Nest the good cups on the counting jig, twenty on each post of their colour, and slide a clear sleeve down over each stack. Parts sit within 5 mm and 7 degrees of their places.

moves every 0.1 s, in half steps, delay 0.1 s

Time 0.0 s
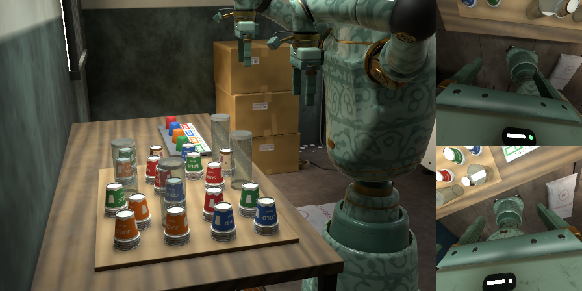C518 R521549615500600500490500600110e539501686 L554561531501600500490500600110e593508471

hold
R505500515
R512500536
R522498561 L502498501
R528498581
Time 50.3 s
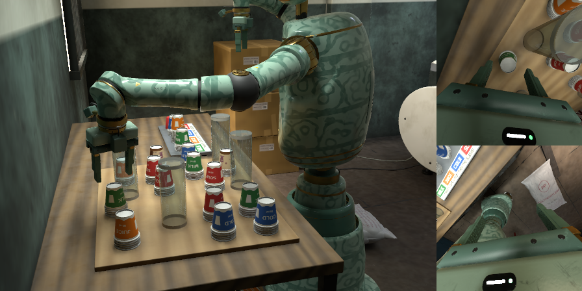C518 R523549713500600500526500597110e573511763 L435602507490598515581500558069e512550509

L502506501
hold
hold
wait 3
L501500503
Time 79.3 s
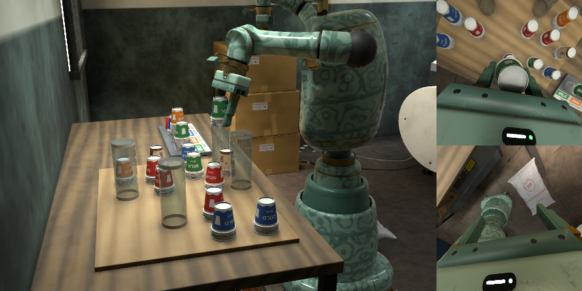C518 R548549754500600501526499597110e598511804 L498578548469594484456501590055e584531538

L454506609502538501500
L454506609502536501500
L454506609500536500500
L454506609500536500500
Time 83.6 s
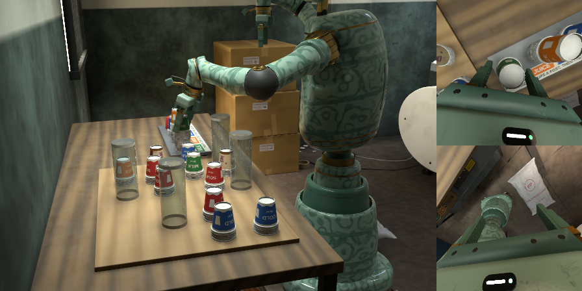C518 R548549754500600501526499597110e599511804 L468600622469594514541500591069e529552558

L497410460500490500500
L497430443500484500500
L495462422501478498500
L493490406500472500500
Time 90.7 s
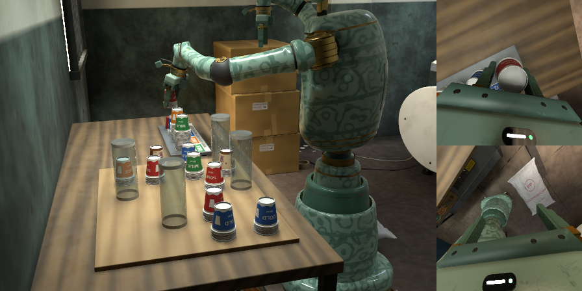C518 R548549754500600501526499597110e598511804 L450601692469594514541500591055e505558623

L501508498
hold
hold
hold
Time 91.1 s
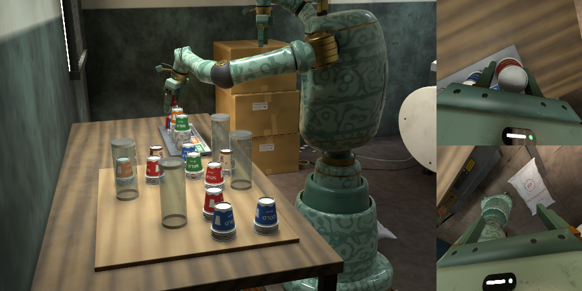C518 R548549754500600500526500597110e599511804 L450603692469594514541500591055e505559623

L498512499
L497530501
L499550502
L502560501
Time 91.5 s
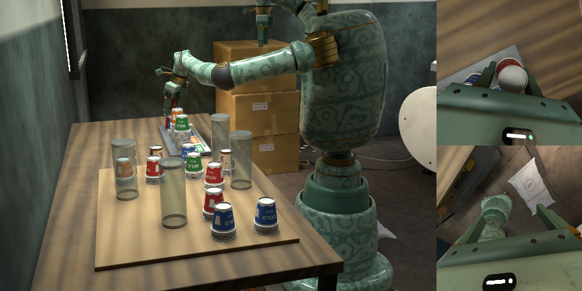C518 R548549754500600500526500597110e599511804 L449609692469594514541500591055e506562624

L503558499
L503546499
L500528500
L500514500500500500514
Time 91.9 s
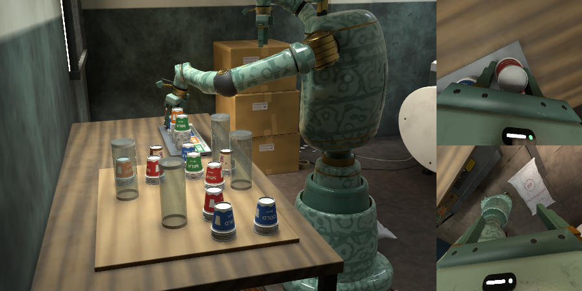C518 R548549754500600500526500597110e598511804 L449620692469594514541500591055e507567625

hold
hold
hold
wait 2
L501472498
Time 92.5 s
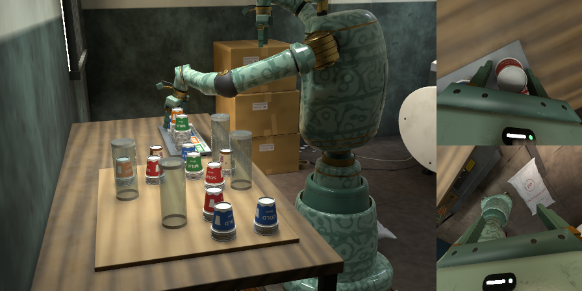C518 R548549754500600500526500597110e598511804 L449620692469594514541500591069e507567625

L502442496
L501414487500498500500e485458479
L501402477500496500500e483450472
L500398457500492500500
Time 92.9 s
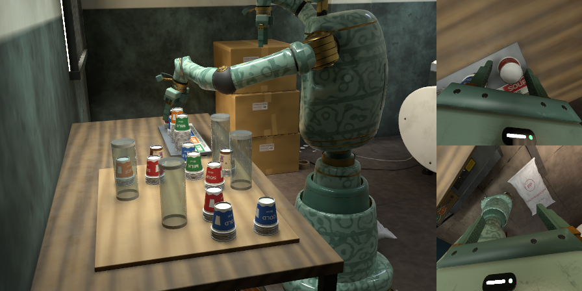C518 R548549754500600500526500597110e598511804 L449607690468594514540500592069e505559621

L501406440500488500500
L501422418500486500500
L501440403501482498500
L501460392499480497500
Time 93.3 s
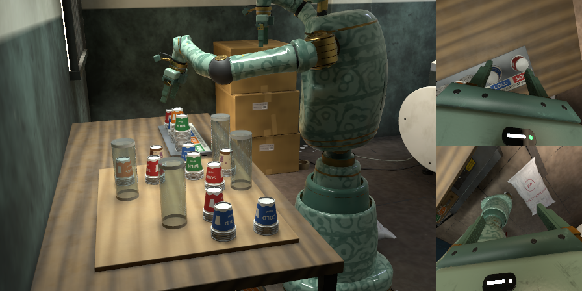C518 R548549754500600500526500597110e599511804 L450588676466593511532500595069e504551606

L501478386499478497500
L503492382501478498500
L503502380500478500500
L503508380498478499500
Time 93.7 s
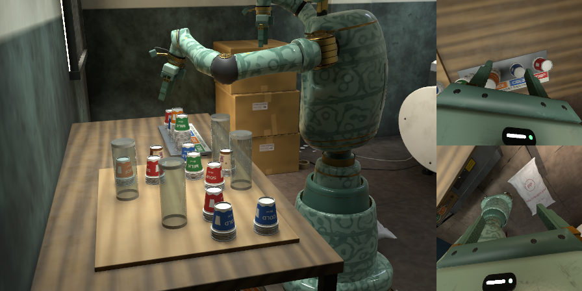C518 R548549754500600500526500597110e599511804 L450584652466594506517499599069e508550587

L501510382499478497500
L502510382499478497500
L502510382498478499500
L502508382500478500500
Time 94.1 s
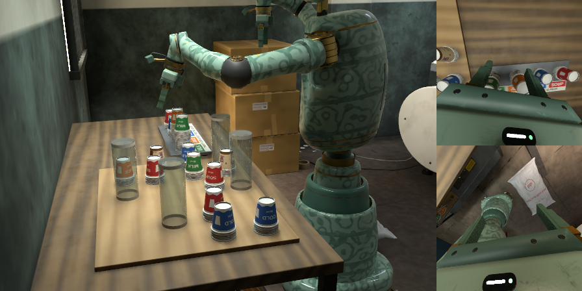C518 R548549754500600500526500597110e599511804 L450586627466594500501500600069e517550571

L503510382500478500500
L503510382498480499500
L504510383498480499500
L504508383500478500500
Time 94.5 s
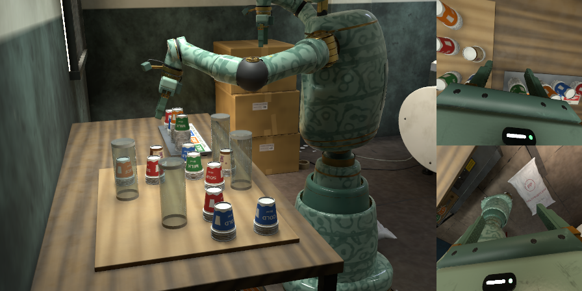C518 R548549754500600500526500597110e599511804 L450589601466594495485500599069e526549560

L504510383500478500500
L504514383500478500500
L505518386498480499500
L504524389497480501500
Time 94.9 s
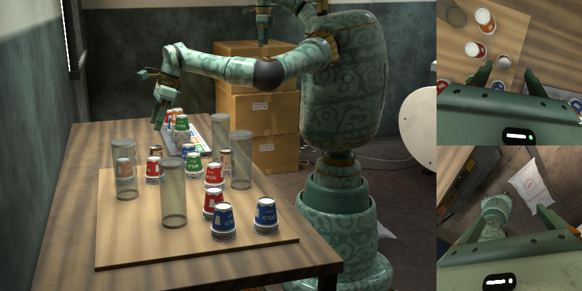C518 R548549754500600500526500597110e599511804 L451592576468594490469500595069e535548552

L505532398499480502500
L503540424500486500500
L502540453500492500500
L502530479
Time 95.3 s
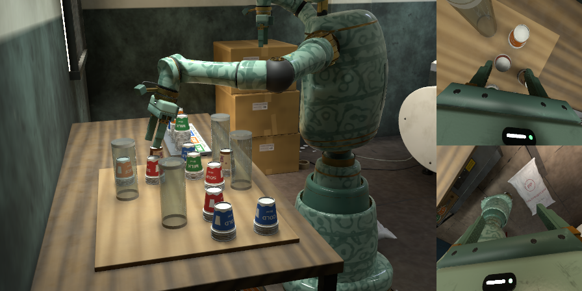C518 R548549754500600500526500597110e599511804 L451599557469594486458500591069e539548550

L503516493
L503506499
hold
L499500502
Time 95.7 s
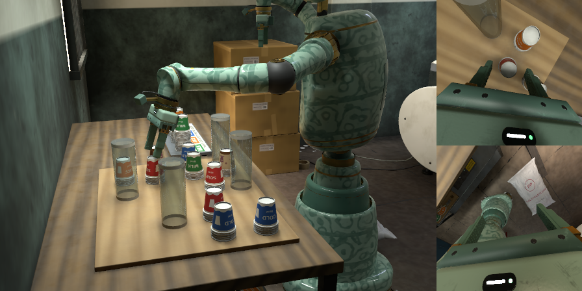C518 R548549754500600500526500597110e598511804 L452603556469594486457500590069e539549550

hold
L500502500
L501518503
L500540504
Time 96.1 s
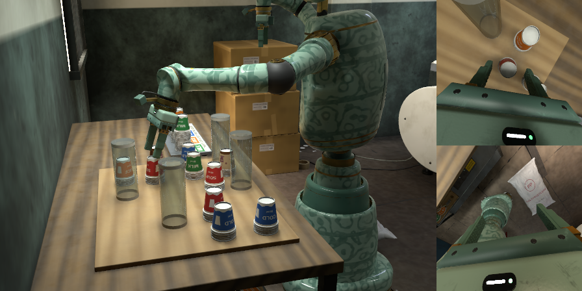C518 R548549754500600501526499597110e599511804 L451603556469594486457500590069e539549550

L498570504
L499590502
L501572498
L503538499
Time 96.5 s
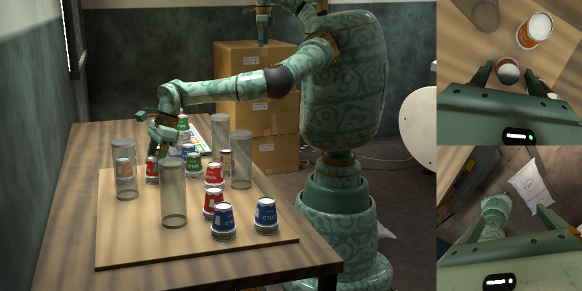C518 R548549754500600500526499597110e598511804 L451619557470594486457500590069e537554552

L502512501497500501500
hold
L500498500500500500500
L500498500500500500484
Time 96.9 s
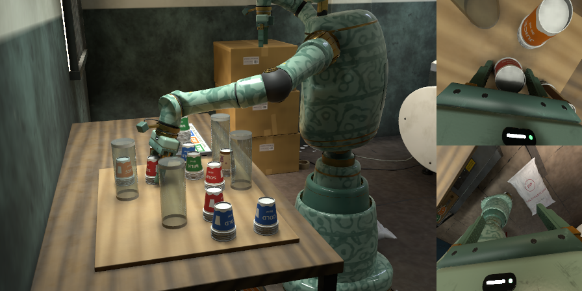C518 R548549754500600500526500597110e598511804 L451622557469594485457500590069e537555552

hold
hold
hold
hold
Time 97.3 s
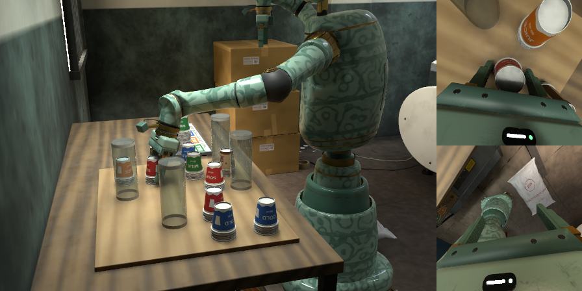C518 R548549754500600501526499597110e598511804 L451622557469594485457501590067e537555552

hold
hold
hold
L502472501
L502444505
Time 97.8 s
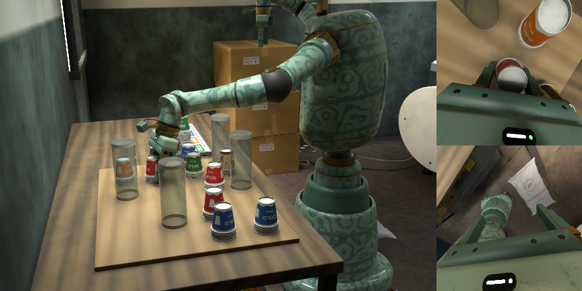C518 R548549754500600501526499597110e598511804 L451620557469594485457500590056e538554552

L500418517502504501500e503470493
L498404532503508499500
L499404551501510498500
L499414571500514500500
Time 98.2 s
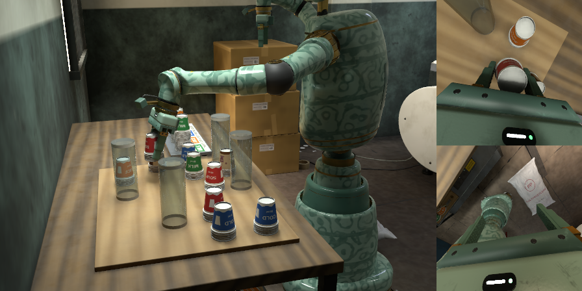C518 R548549754500600501526499597110e599511804 L451601563468594487461500592056e538548551

L496428589500520500500
L496442600500522500500
L496458611501524498500
L499470614501526498500
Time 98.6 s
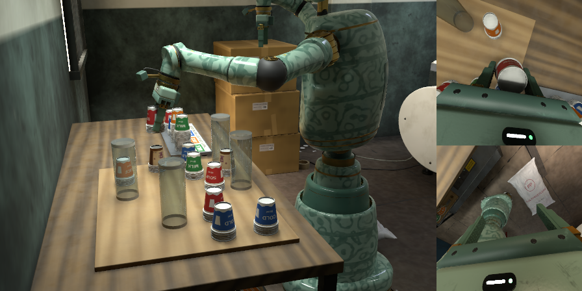C518 R548549754500600501526499597110e599511804 L451588584467594492477500597056e532548555

L498480616500526500500
L498488618500526500500
L497492618500526500500
L500492617500526500500e456500549
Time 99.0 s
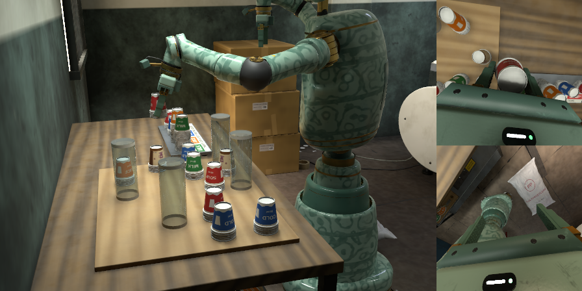C518 R548549754500600501526499597110e599511804 L450585609466594498496501600056e522549564

L500490617503526499500
L500490617503526499500
L500492617500526500500
L500492617500526500500
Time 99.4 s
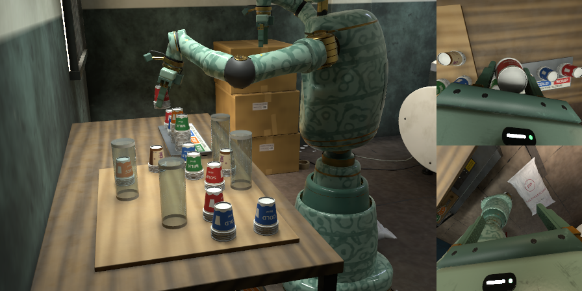C518 R548549754500600501526499597110e599511804 L450584634467594505515500599056e513549577

L498490616502524501500
L500492617502524501500
L500494617501526503500
L500496617499526502500
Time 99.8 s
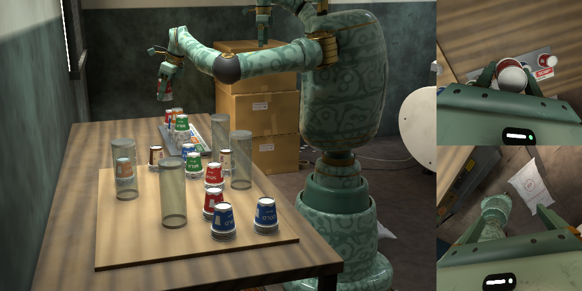C518 R548549754500600501526499597110e598511804 L450582659468594511534500594056e506549595

L501504615500526500500
L502512613502526501500
L501526604502524501500
L501540589502520501500
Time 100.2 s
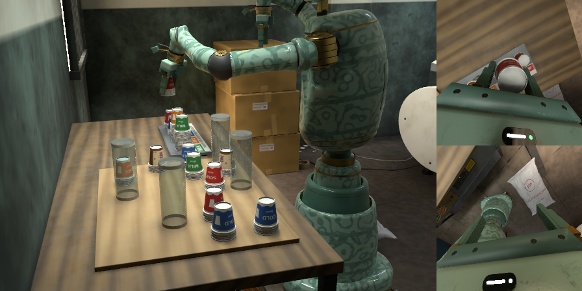C518 R548549754500600501526499597110e598511804 L450585683471594517551500586056e503550615

L501550561502514501500
L500552532501508503500
L500538511
L500520500
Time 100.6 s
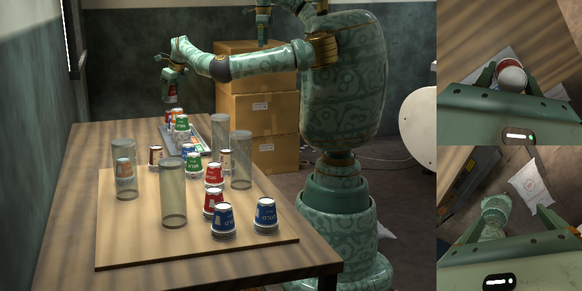C518 R548549754500600501526499597110e599511804 L450595693472594519557500582056e504555622

L501506498
hold
hold
L503514499
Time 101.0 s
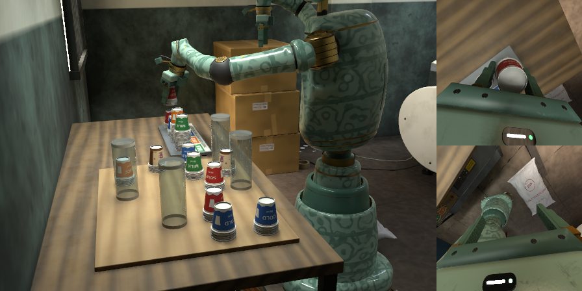C518 R548549754500600500526500597110e599511804 L450596692472594520557500582056e504556622

L503532497
L502552496
L501566498
L502562501
